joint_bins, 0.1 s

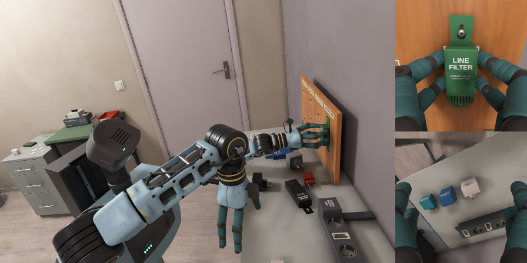R joints 140 2 -106 67 140 -100 -28, 410 33 226, 0 0 -100, 0 100 0, 112, tips 19 -66 131, 19 66 131, -19 66 131, -19 -66 131. L joints 169 128 -144 120 -165 41 -52, 524 554 190, 91 41 6, 41 -91 1, 30, tips 19 23 130, 19 -23 131, -19 -23 131, -19 23 131. Torso joints 482. Base. Camera 625 -337 688, -54 72 -43, 84 50 -21

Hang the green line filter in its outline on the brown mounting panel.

128 128 128 128 128 128 128 255 128 128 128 128 128 128 128 128 128 128 128 128 128 130 127 128 127 127 127 34 128 128 128 128 128 128 128 128 128 128 128 128 128 128 128 128
